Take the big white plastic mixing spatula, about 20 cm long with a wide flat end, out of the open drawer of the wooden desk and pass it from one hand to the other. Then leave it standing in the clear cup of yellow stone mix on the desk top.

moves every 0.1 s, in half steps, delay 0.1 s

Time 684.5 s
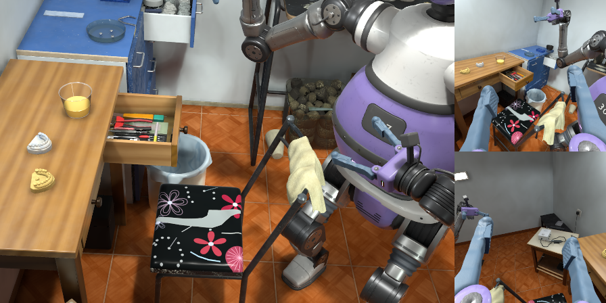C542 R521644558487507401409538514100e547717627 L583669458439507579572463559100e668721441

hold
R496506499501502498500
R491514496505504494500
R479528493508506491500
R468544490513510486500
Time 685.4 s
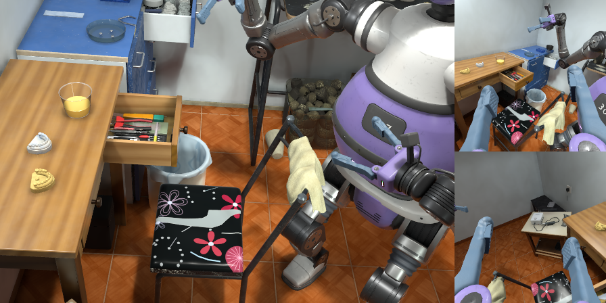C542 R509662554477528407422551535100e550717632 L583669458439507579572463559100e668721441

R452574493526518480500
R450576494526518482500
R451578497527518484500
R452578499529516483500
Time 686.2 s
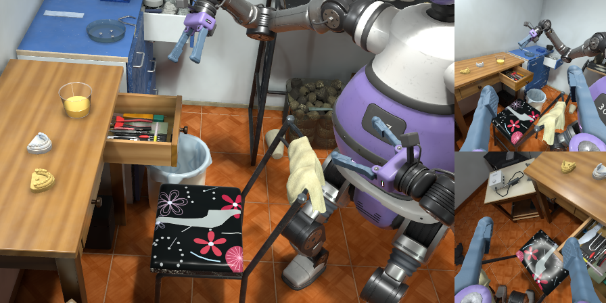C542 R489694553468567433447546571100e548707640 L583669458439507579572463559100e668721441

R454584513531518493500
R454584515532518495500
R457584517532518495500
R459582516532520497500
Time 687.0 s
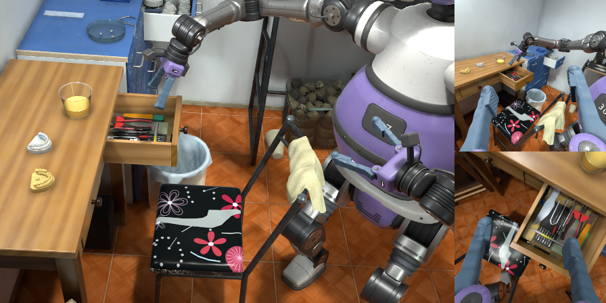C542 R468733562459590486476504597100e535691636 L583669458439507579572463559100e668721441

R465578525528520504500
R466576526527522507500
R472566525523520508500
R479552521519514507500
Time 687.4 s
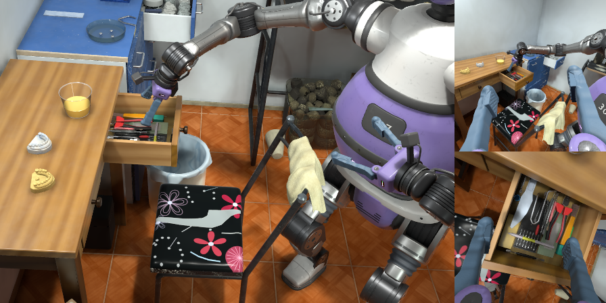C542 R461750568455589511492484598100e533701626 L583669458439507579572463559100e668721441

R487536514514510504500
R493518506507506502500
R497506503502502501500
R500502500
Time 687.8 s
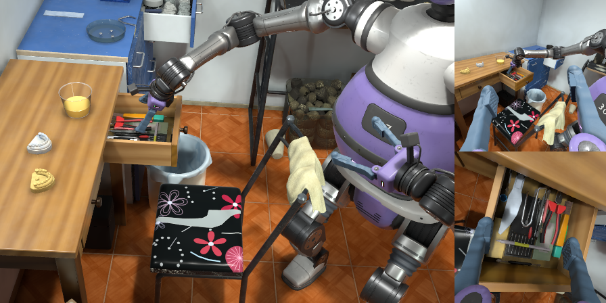C542 R459755570454587519497477597100e533703623 L583669458439507579572463559100e668721441

hold
hold
R500502500
R496510501
R490520503
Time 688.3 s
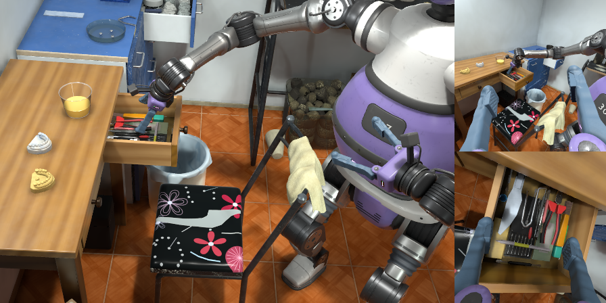C542 R458755570454587519497477597100e533704623 L583669458439507579572463559100e668721441

R478536504
R471552506
R467564507
R467570507
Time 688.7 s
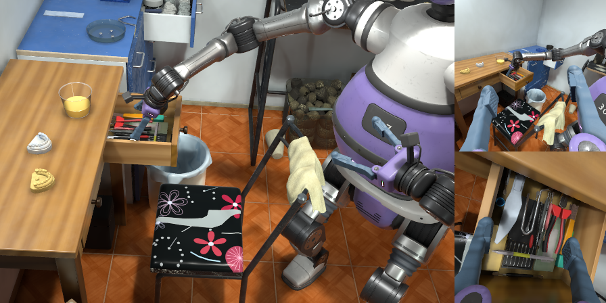C542 R452764572454587519497478597099e533707618 L584669458439507579572463559100e668720441

R474584503
R477568500e494514466
R490540501e494504479
R496528501
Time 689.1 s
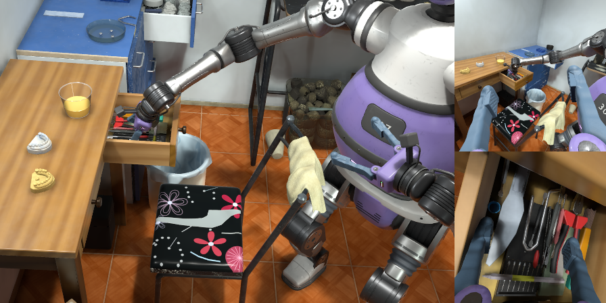C542 R448778573455587519497477597100e532710613 L583669458439507579572463559100e668721441

R498524501
R500516500502500501493
R499504498504494501500
R497498497506488500478
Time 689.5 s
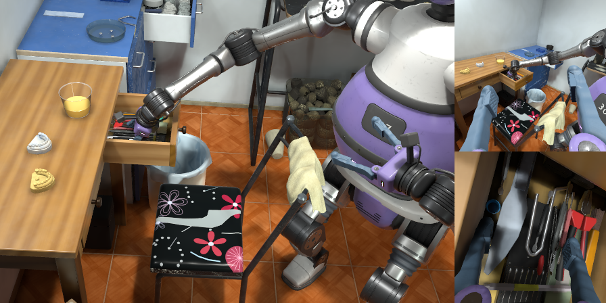C542 R448782573454586520497476597100e533712610 L583669458439507579572463559100e668721441

R495498497509486502500
R495498497509484502484
R495500497506484500500
R494502495502484499485
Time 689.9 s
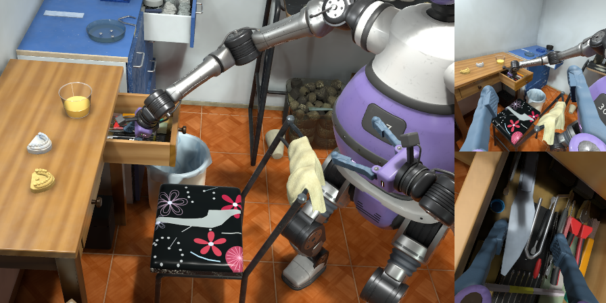C542 R447782572451585520486470594062e532711610 L583669458439507579572463559100e668721441

R496506493498486499500
R498506494493488498492
R498506494491492498500
R498504494489494499500
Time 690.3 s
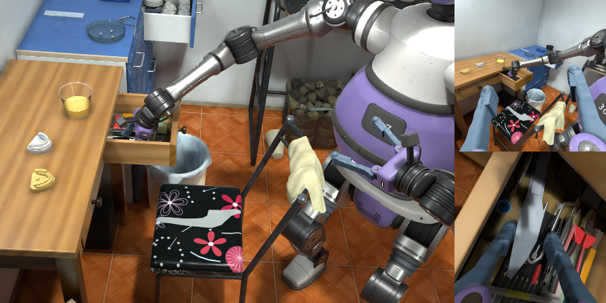C542 R446783571450586512476473593042e532711612 L583669458439507579572463559100e668721441

hold
R500500500498498499500
hold
R500502500500500500497
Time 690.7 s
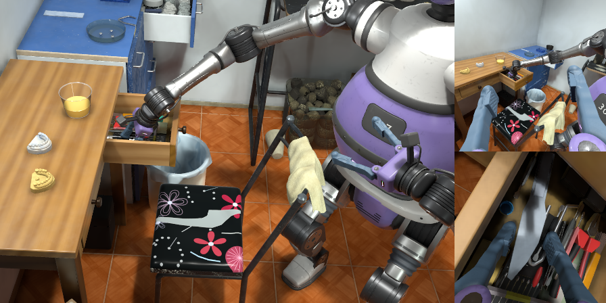C542 R446783570451587508474477594042e532710613 L583669458439507579572463559100e668721441

hold
hold
hold
R502502499500500500485
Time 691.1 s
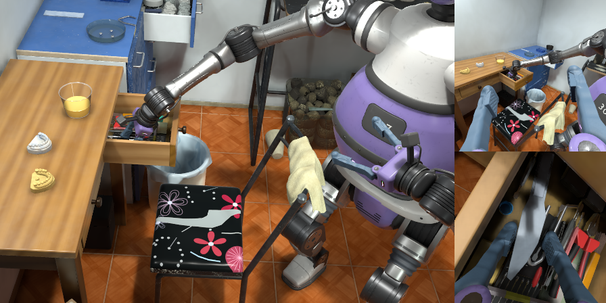C542 R446783570450586508474476594039e532710613 L583669458439507579572463559100e668721441

hold
hold
hold
hold
R500502500500500500490
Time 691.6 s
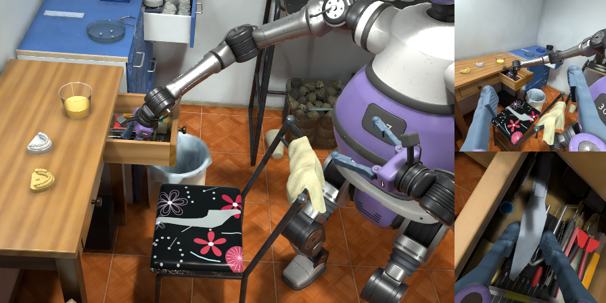C542 R446783570450586508474476594031e533710613 L583669458439507579572463559100e668721441

hold
hold
hold
R502496499
R504488501
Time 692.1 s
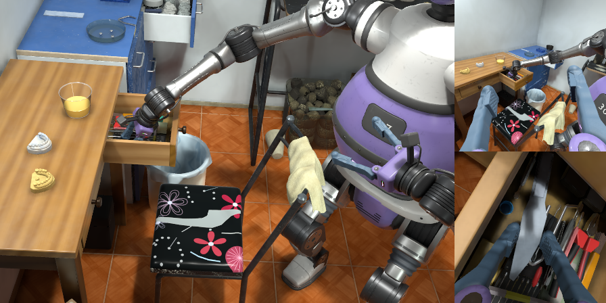C542 R446783570450586508474476593031e533710613 L583669458439507579572463559100e668721441

R507472504499500498500
R514462506497502497500
R530456510494504495500
R544452514494504493500
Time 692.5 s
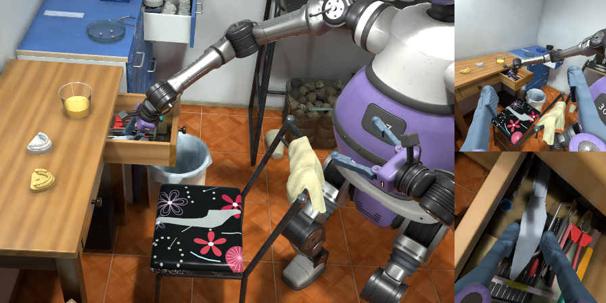C542 R448778571451587508474477594031e532708617 L583669458439507579572463559100e668721441

R558452514493502490500
R570452513488502489500
R577450507487498489500
R579448498487492491500
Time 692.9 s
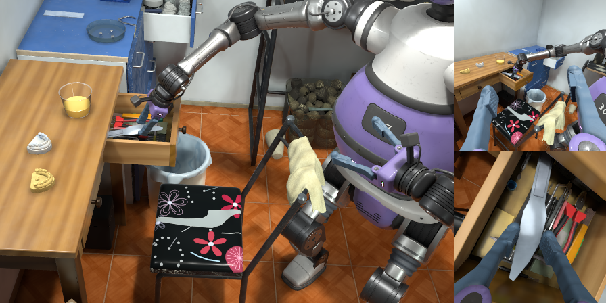C542 R460767573456590503475485596031e534698631 L583669458439507579572463558100e668721441

R574450483486484494500
R565450467484480496500
R550452450481476499500
R539454439480472502500
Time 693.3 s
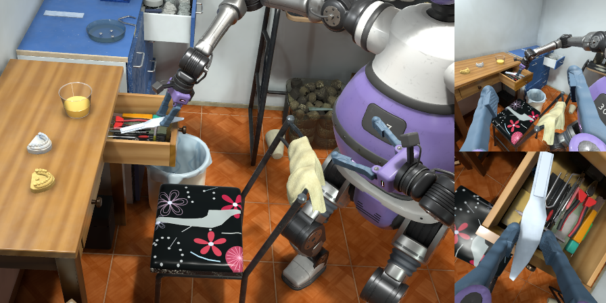C542 R478755569461591487463497593031e534674642 L583669458439507579572463558100e668721441

R534456432480470504500
R532456430479470506500
R532456430477472507500
R534456432478472504500
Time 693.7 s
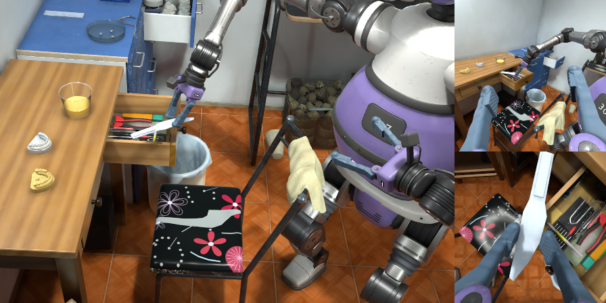C542 R484746556462587467445507583031e534668642 L583669458439507579572463559100e668721441

R534456432477472507500 L498500499499498496500
R536456431477472507500 L493498498500496492460
R538456431475472507500 L487496498501492487460
R539456433475474507500 L480494495501490481460
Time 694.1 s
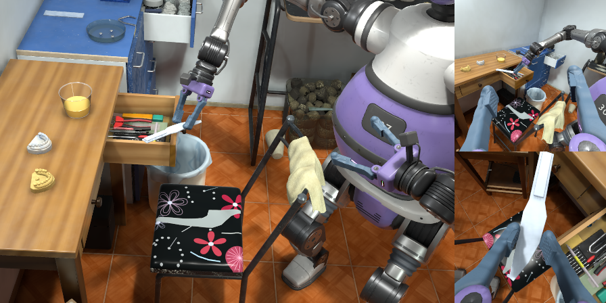C542 R493735539469576444427518565031e534667642 L582669458438510578569460560100e668719440

R539456435476474509500 L474494495499488475500
R541456432474474510500 L471492494500486471460
R543456433474476510500 L470492496499486469484
R546456435474476510500 L470494496497486470500
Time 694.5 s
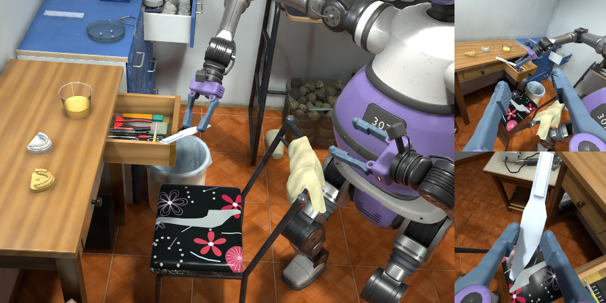C542 R502726524477562425414523546031e534677641 L576667457434522572554448566060e665711434

R546458435474474510500 L468494499496486472500
R546458437474476510500 L466494499496486472500
R547458439474476512500 L465494502497488470500
R547458441474476512500 L465494502496488470500
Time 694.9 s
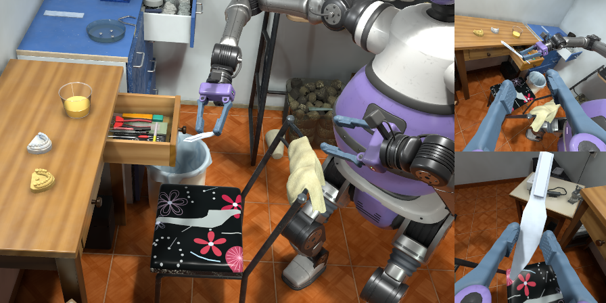C542 R511717511486547413407523527031e534686638 L570666456434537565537440571045e661704431

R549458440474478512500 L464494504494488471500
R550460442475478514500 L462494505494488471500
R550460444473478514500 L460494507494488471500
R550460444473478514500 L459494510492490471500
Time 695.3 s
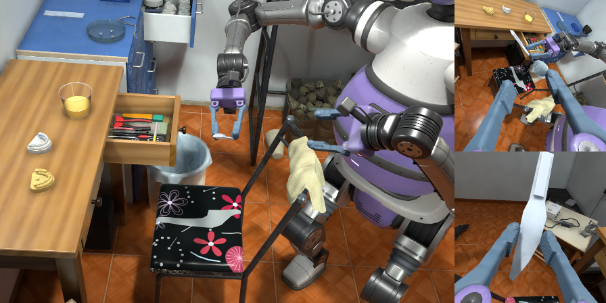C542 R522708498499528404402517506031e533697630 L562665457439554558516437576045e652691429

R551462446475480514500 L458494512490490472500
R548464451477480515500 L458494512490490472500
R540470459481484514500 L462496511489492476500
R529480471486488508500 L468496511491494482500
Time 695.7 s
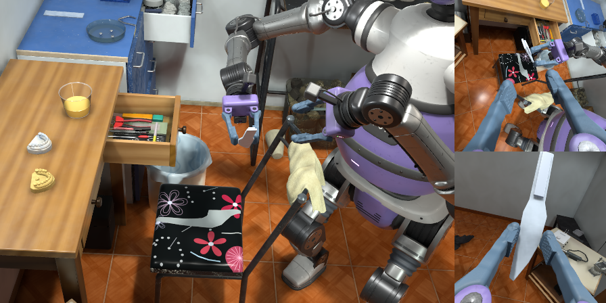C542 R533700486512510401401506488031e533707619 L553664460449571549496441580045e641677432

R516490485493494504500 L477498509494496487500
R507494494497498503500 L487498506496496493500
hold
L500500500500500500500
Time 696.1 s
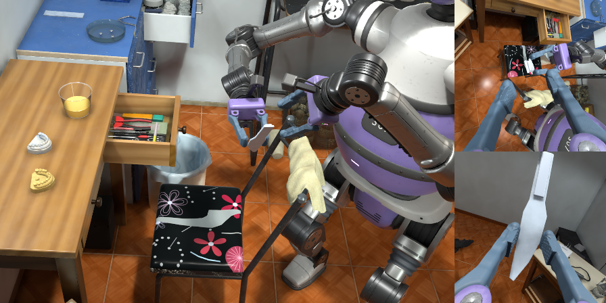C542 R537697482518504402402500482031e534711614 L547663461456578544487446583045e635669436

hold
hold
L495508504
L490518509
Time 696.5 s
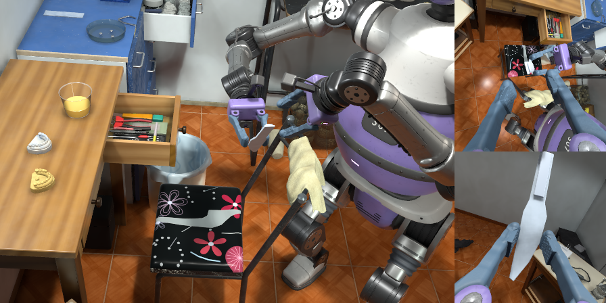C542 R537697482518504402402500482031e534711614 L547663461456578544487446583045e635669436

L482532518e485524515
L474542524e484526517
L472546525
L475544522
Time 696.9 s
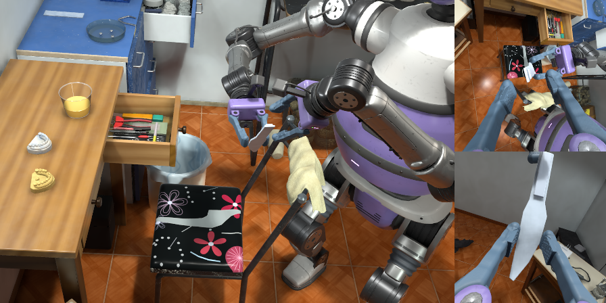C542 R537697482518504402402500482031e534711614 L543671466456578544487446583045e632674439

L480534518500500500500
L487522514
L493512506
hold
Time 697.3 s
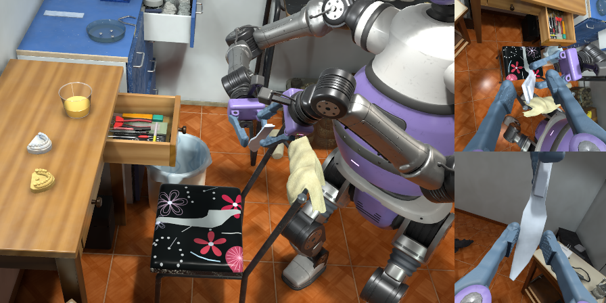C542 R537697482518504402402500482031e534711614 L539677469456578544487446583045e631676440

L500500500
L500500500500500500460
L500500500500500500460
L500500500500500500460
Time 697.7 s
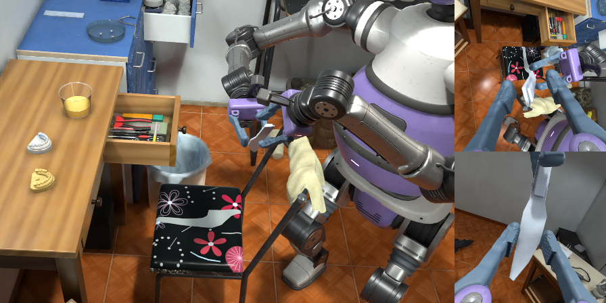C542 R537697482518504402402500482031e534711614 L539678469456578544487446583041e631677441

L500500500500500500469
hold
hold
hold
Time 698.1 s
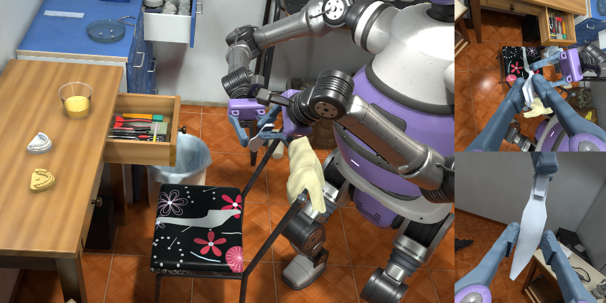C542 R537697482518504402402500482031e534711614 L539678469456578544487446583007e631677441

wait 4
R500500500500500500540
R497500505500500500540
R495500512500500500540
R488500524500500500540
R481500537499502498540
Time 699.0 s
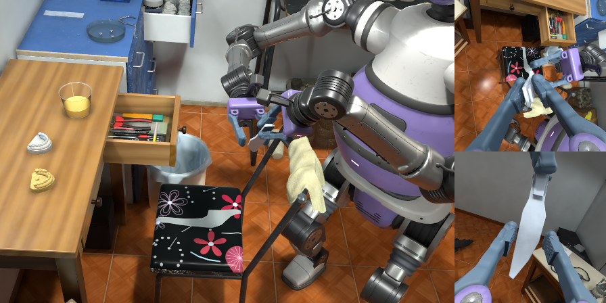C542 R536697484518504402402500482063e535711617 L539678469456578544487446583007e631677441

R466504549499508498528
R450510558499514498500
R432516559501522498500
R420522556501530498500
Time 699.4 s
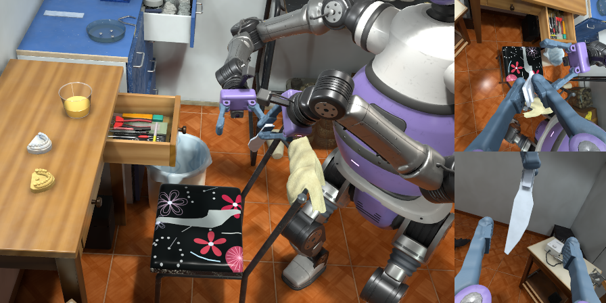C542 R529698493512504401401501488100e538709626 L539678469456578544487446583007e631677441

R416526553501534496500
R414528556503534495500
R413528558503534495500
R415528558503536495500
